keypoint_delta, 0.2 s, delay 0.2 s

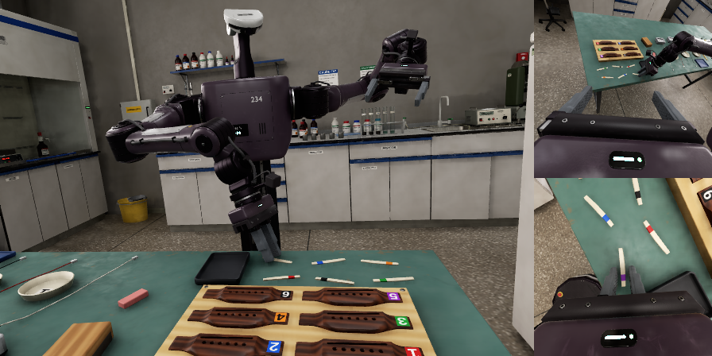R -15 299 674, 33 92 -20, -53 0 -85, 20. L 316 -13 851, -53 58 -62, -83 -18 53, 110. Camera 314, -2 19 98, 100 8 0

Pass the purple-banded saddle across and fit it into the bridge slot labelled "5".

R500500500489500483511500517 L500500500499500500499500500
